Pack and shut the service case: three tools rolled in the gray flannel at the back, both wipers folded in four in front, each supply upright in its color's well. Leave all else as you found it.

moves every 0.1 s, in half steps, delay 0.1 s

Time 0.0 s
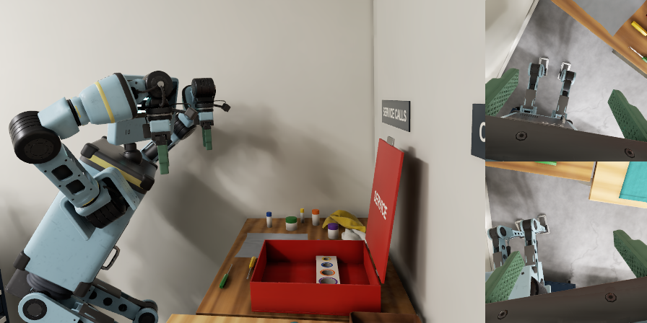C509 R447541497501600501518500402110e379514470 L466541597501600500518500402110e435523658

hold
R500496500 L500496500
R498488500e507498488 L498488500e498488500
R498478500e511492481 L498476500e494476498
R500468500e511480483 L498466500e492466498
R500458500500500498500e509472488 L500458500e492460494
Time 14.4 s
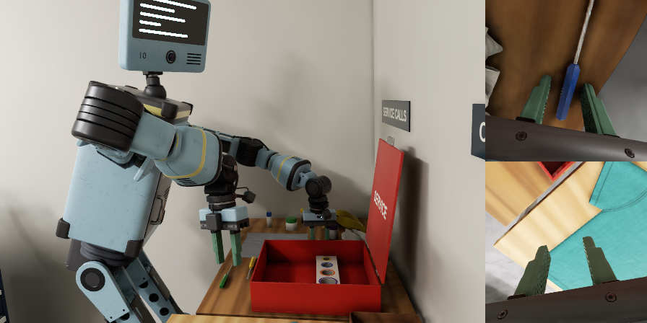C509 R487594456504599485579488440041e444505410 L562631569500600500401500513037e504549612

R478520493510514501500e451548485
R480520503510514503500e459554490
R483518511512512503500e468556490
R487518519512512503500e474556493
R489518525512510503500e480558499
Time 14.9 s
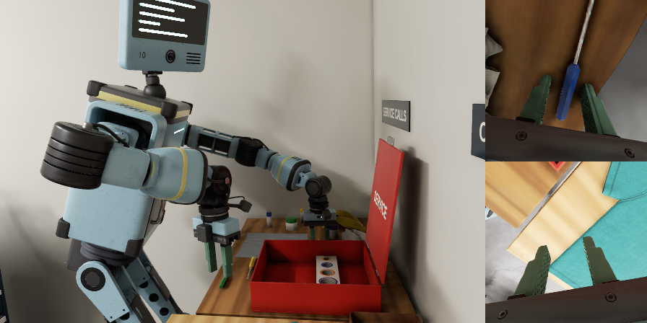C509 R482599456502600496571496430041e431519406 L562631569500600500401500513037e504549612

R490520536514506503500e486562503
R494518544514502503500e498564506
R499514552514500503500e510562509
R501512556514496503500e517558511
R503512560512494503500e525558513
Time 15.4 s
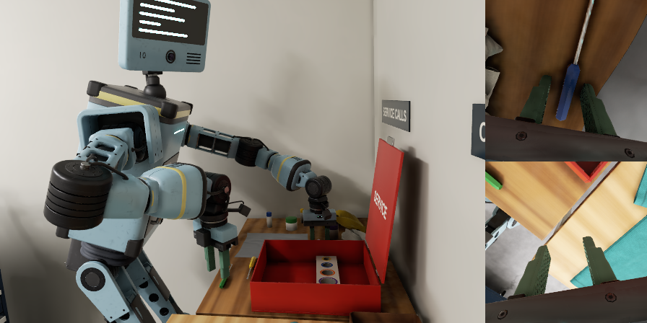C509 R480604468499600508568507427041e429535406 L562631569500600500401500513037e504549612

R505508562512492503500e533556516
R506504564510488503500e539550516
R504502564510486501500e543546522
R507498562508484500500e547538523
R503496560506482500500e553532525
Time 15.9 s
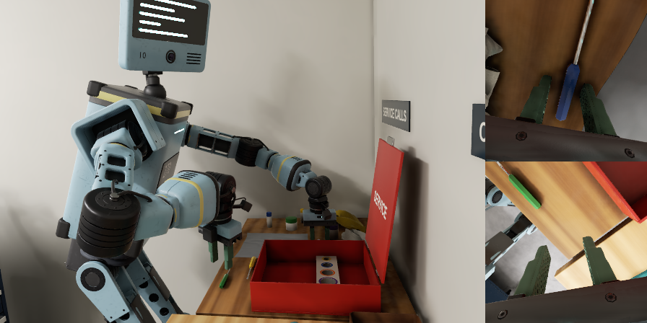C509 R481606485496598518575515436041e438550411 L562631569500600500401500513037e504549612

R505494556502482498500e557524525
R503494552500482498500e557518527
R503492548500480498500e557512527
R502492544498480498500e557506527
R500492538496480498500e557502527
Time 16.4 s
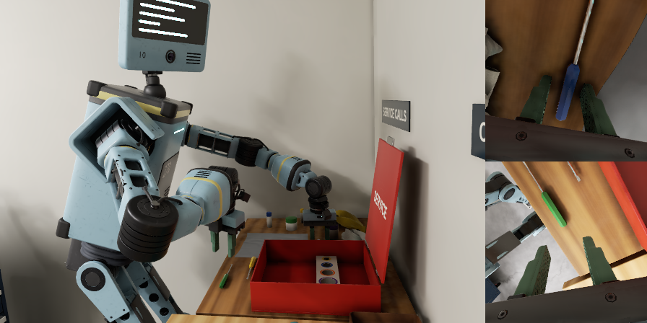C509 R482604499494598518585515450041e453556418 L562631569500600500401500513037e504549612

R502492532496480496500e553496527
R502492528494482496500e551494527
R503492524492482496500e549490527
R501492520492484496500e545486525
R501494516492486496500e541486522
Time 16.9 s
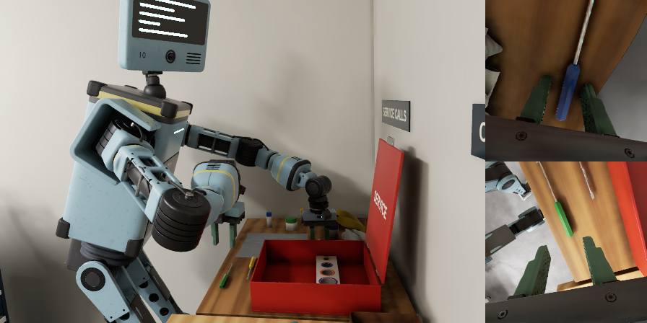C509 R482602507495599511593509465041e467555426 L562631569500600500401500513037e504549612

R501494512492486496500e537486522
R503496510492486496500e533484520
R504496508492488496500e529484516
R502496504494492496500e523486515
R502496502494492498500
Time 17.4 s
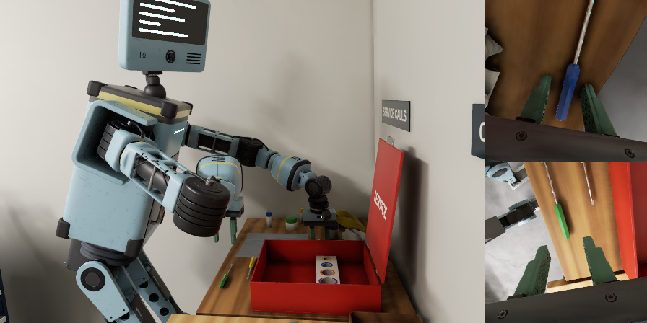C509 R483601510498600504597503476041e477551431 L562631569500600500401500513037e504549612

R502498502494494498500e515490511
R502498502496496498500
R502498502498496498500
hold
hold
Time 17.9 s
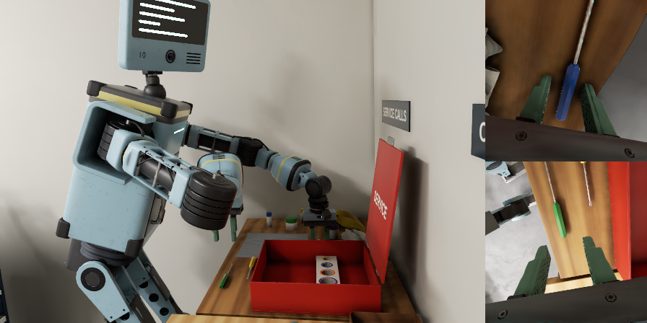C509 R483600511500600500598500481041e481549434 L562631569500600500401500513037e504549612

R500510500
R498522502500500500497
R496542506
R493556510
R491564510e493530510
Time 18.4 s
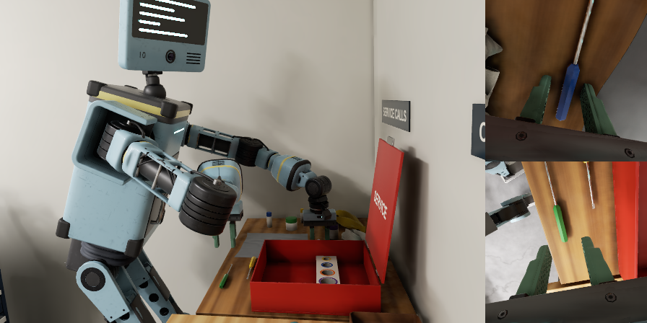C509 R482607512500600500598500481038e480551435 L562631569500600500401500513037e504549612

R491566510500502500500e493528510
R494564508
R496556506500500500497 L500504500
R498546504500500500497
R500540502
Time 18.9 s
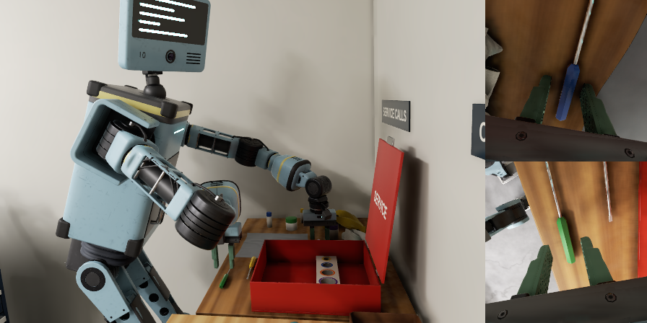C509 R480623514500600499598500481035e478560437 L562631569500600500401500513037e504549612

R500536500 L498506500
R502532500
R502524500
R502516500
R500508500
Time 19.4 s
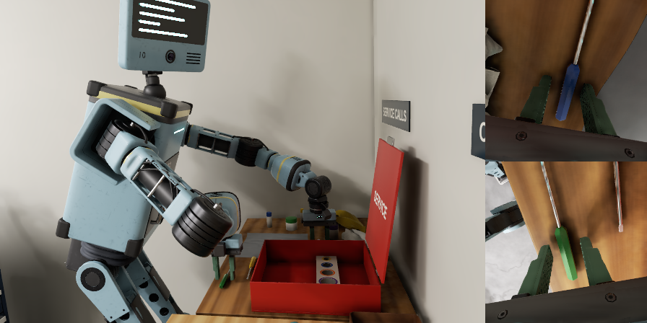C509 R480632514500600499598500480035e476563438 L562632569500600500401500513037e504549612

R500502500
hold
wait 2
R500500500502500500495 L498506500500500502495
L498504500
R500500500500500500495 L496502500502500502495
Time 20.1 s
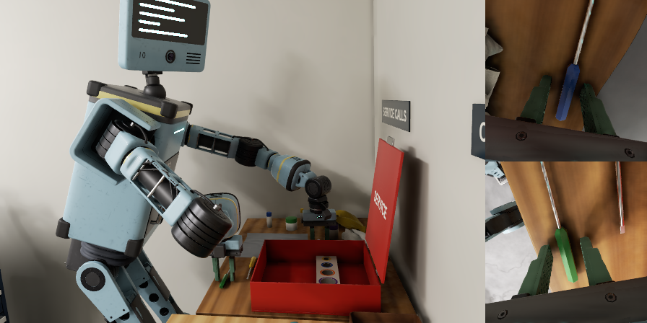C509 R480632514500600500598500480033e475564438 L562632569501600500401501513032e504549612

R500500500500500500495
R500500500500500500495 L496500500500500502495
R500500500500500500495
R500500500500500500495 L498498500500500500495
R500500500500500500495
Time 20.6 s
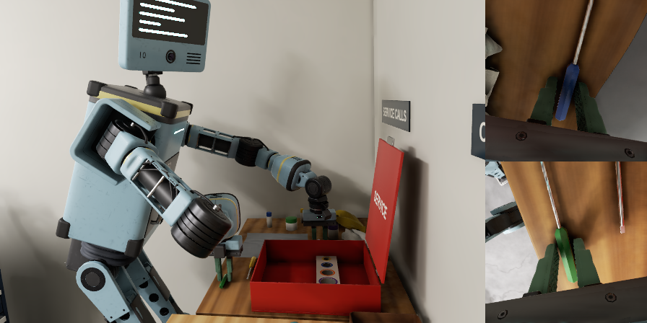C509 R480632514500600500598500480020e475564438 L562631569500600500401500512023e504549612

R500500500500500500495 L502498500500500500495
R500500500500500500495 L502500502
L500500500500500500495
R500500500500500500495
L500500500
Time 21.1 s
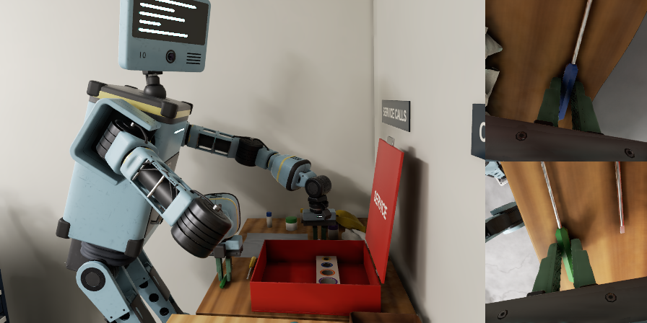C509 R480632514500600500598500480014e475564438 L562631569500600500401500513014e504549612

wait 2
R502492502 L500492504
R504484506 L500482508500502500500
R505470510 L501466516
R507458514 L501454520500502502500
R511452519 L503444524500502502500
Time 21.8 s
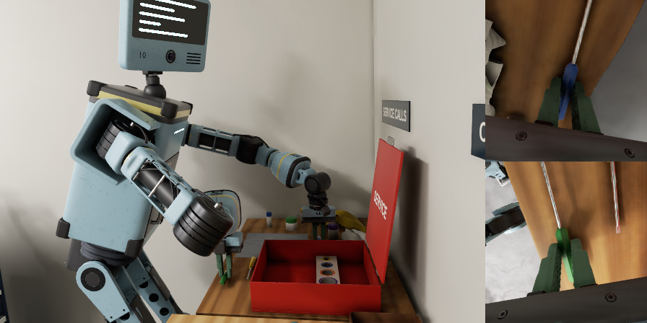C509 R481629515500600500598500480014e476563439 L562627570500600500401500513014e505547616

R513454523 L500446528500504500500e508462540
R518464537 L502454534e504464544
R523474555 L502462540
R530484572498500500500e548502573 L501472548500502502500
R536492582e547502585 L503476552
